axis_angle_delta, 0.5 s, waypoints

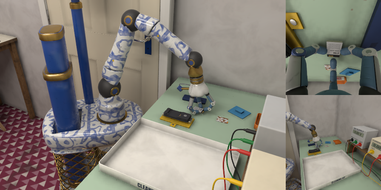R 473 -185 7, 19 -16 -97, 92 38 12, 32, tips 0 -26 133, 22 16 132, -17 10 130. Base. Camera 53 -1119 698, 13 84 -52, 99 -16 -1

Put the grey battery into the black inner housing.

position: 0.0 0.0 3.0; gripper: 1.8; thumb: 0.0 0.5 -0.2; index: -0.4 -0.7 -0.2; middle: 0.0 0.0 0.0
base: 0.0 0.0 0.0
